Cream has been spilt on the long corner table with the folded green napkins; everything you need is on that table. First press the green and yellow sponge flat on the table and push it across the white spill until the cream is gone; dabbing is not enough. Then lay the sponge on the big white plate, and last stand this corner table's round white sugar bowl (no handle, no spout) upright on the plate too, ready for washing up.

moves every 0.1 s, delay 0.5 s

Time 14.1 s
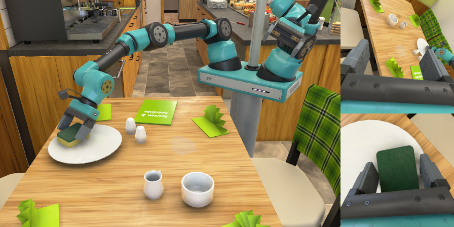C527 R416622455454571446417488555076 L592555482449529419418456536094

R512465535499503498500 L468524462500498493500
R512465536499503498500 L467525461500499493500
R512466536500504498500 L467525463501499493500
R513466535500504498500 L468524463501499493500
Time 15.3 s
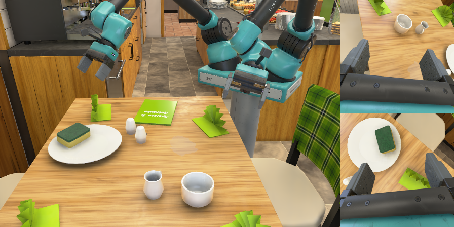C527 R430580490451570449424493564094 L552584435464544417407482531094

L469522465501500495500
L472520467501500495500
L478515474501500496500
L485510482501500497500
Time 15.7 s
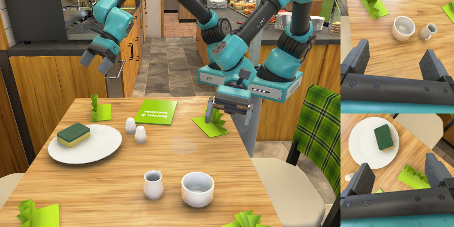C527 R431577494451571449424494565094 L538595418470548418405491530094

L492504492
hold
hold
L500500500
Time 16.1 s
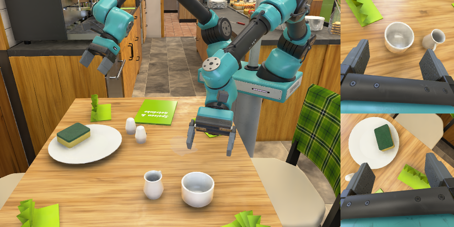C527 R431577493451571449424494565094 L525605403475553419404499529094

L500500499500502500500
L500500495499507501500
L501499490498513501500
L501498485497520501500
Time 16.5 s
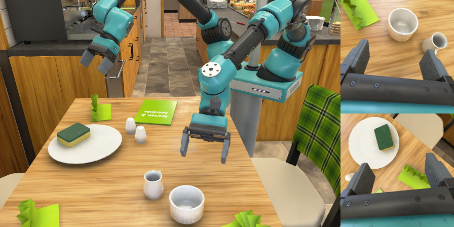C527 R431577493451571449424494565094 L522607400476554419404500529094

L501498482496524502500
L501499487497519502500
L501500493499511501500
L500499496499506501500
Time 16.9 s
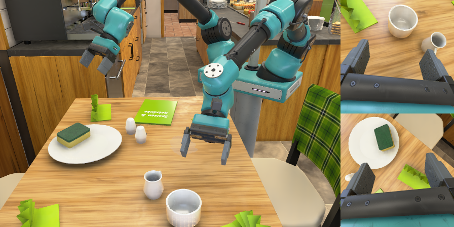C527 R431577494451571449424494565094 L522607399469553421407500536094

L502501496499505501500
L503501496499504500500
L501500496499505501500
L499499497499505501500
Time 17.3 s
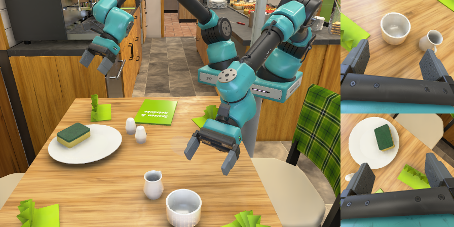C527 R431577494451571449424494565094 L522606393447548431421500561094

L501500496498505502500
L501500496498505502500
L499499497499505502500
L498499498499504501500
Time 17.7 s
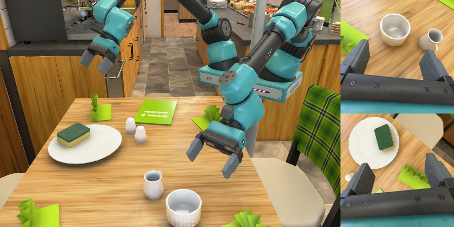C527 R431577493451571449424494565094 L523606391442548434425500567094

L500499498499503500500
L501500498499503500500
hold
hold
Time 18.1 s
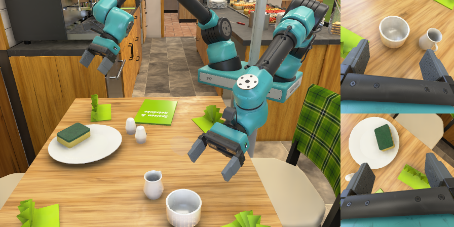C527 R431577493451571449424494565094 L523606389436546438430500572094

hold
hold
hold
L500499500
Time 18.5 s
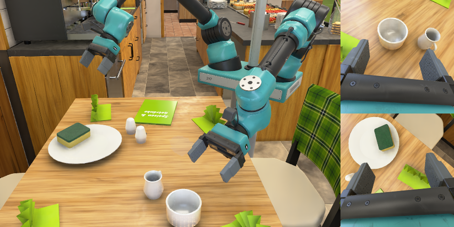C527 R431577493451571449424494565094 L523606389433545441434501575094

L499499500
L499499501
hold
hold
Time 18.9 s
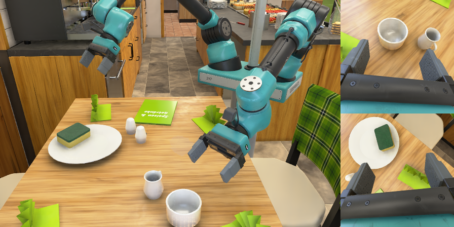C527 R431577493451571449424494565094 L523606389433545441434501575094

hold
L496499496499497501500
L493498492499493501500
L492498492499492501500
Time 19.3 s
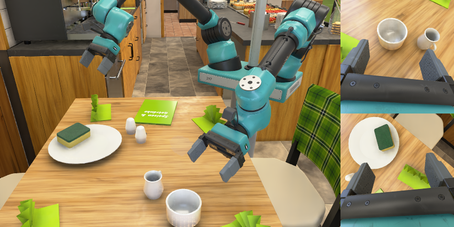C527 R431577494451571449424494565094 L523606389433545441434501575094

L493498494499492501500
L494499493499492501500
L493498493499491500500
L491500492501488499500
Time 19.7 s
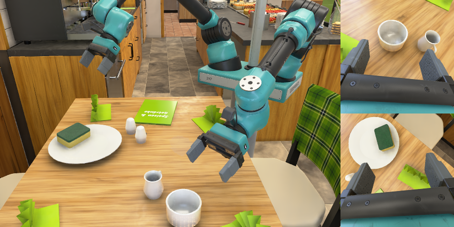C527 R431577493451571449424494565094 L522606388435544438432501573094

L490502494503488499500
L492502495504489499500
L494501498503493499500
L497501500
